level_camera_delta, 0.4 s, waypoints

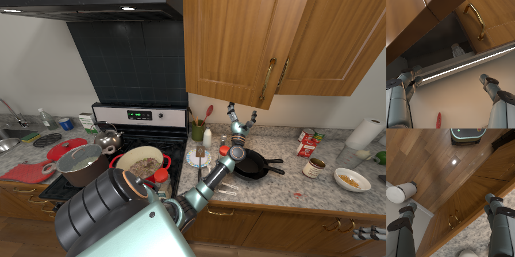R 614 562 115, 0 100 0, -64 0 77, 126, tips 0 -75 146, 12 74 147, -12 74 147. L 245 293 595, 27 -53 80, 92 38 -6, 110, tips 0 65 146, 12 -62 147, -12 -63 147. Camera 1643, 0 57 82, 100 0 0

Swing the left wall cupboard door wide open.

R500500500 L490469522523478506501t500500500i500500500m500500500
